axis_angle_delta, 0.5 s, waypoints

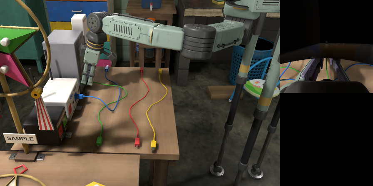R 823 121 855, 27 0 -96, 1 -100 0, 14. Base. Camera 578 1016 1387, 3 -83 -55, -100 -4 0

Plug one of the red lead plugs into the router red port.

position: -0.1 0.0 0.0; rotation: -0.17 0.98 -0.02 0.1; gripper: 2.9
base: 0.0 0.0 0.0
